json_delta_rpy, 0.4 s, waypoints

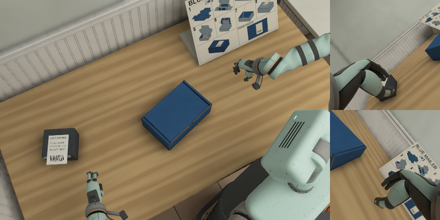R 456 -267 128, 0 1 -100, 100 0 0, 32, tips 13 17 104, 18 62 105, 3 62 105. L 494 406 155, 46 -31 -83, -81 24 -54, 26, tips 13 -20 104, 17 -59 105, 3 -58 105. Base. Camera 136 392 1323, 31 -26 -91, -66 -75 -2

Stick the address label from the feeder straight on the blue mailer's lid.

{"right": {"position": {"x": 4.0, "y": 8.4, "z": 0.2}, "rotation": {"roll": -0.5, "pitch": 0.3, "yaw": 0.0}, "thumb": {"thumb_x": 0.0, "thumb_y": 0.0, "thumb_z": 0.1}, "index": {"index_x": 0.0, "index_y": -0.8, "index_z": 0.0}, "middle": {"middle_x": 0.0, "middle_y": -0.5, "middle_z": 0.0}}, "left": {"position": {"x": 4.6, "y": 8.8, "z": -5.5}, "rotation": {"roll": -0.4, "pitch": 0.2, "yaw": -0.4}, "grip": 0.33, "thumb": {"thumb_x": 0.1, "thumb_y": 0.6, "thumb_z": 0.2}, "index": {"index_x": 0.0, "index_y": -0.5, "index_z": 0.0}, "middle": {"middle_x": 0.0, "middle_y": -0.2, "middle_z": 0.1}}, "base": {"forward": 30.8, "left": 56.8, "turn_left": -8.6}}
